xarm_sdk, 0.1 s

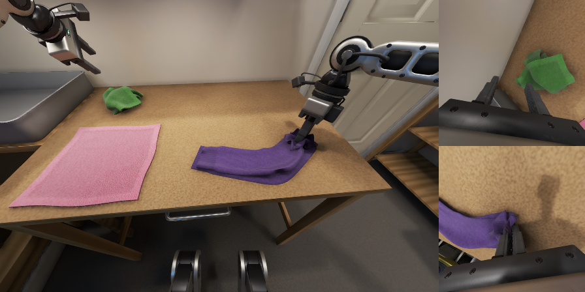R 425 -235 128, -15 16 -98, 67 -71 -22, 6. L 642 409 266, 66 6 -74, -71 -25 -66, 55. Base. Head 0 47. Camera 119 0 423, 68 0 -73, 0 -100 0
right.set_servo_cartesian([425.2, -235.0, 127.8, -167.4, 0.2, 43.5])
right.set_gripper_position(44)
left.set_servo_cartesian([642.1, 409.0, 266.0, -138.6, -7.0, -76.5])
left.set_gripper_position(426)
base.move(0.0, 0.0, 0.0)
head.move(0.0, 47.0)

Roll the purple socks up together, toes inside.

right.set_servo_cartesian([421.6, -230.4, 139.9, -171.6, 0.0, 42.0])
right.set_gripper_position(0)
left.set_servo_cartesian([642.3, 408.9, 265.9, -138.6, -7.0, -76.5])
base.move(-0.1, 0.0, 0.0)
